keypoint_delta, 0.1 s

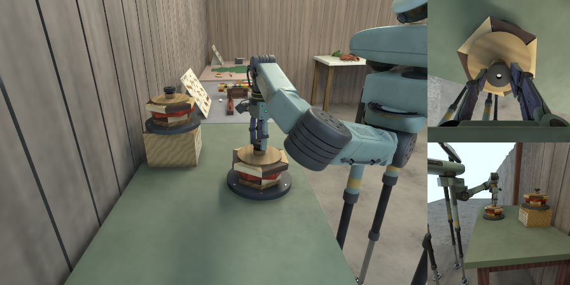R 142 372 808, 0 100 0, -28 0 96, 45. Base. Camera 531, -2 42 91, 100 4 0

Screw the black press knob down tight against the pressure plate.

R501500500470500510526500490
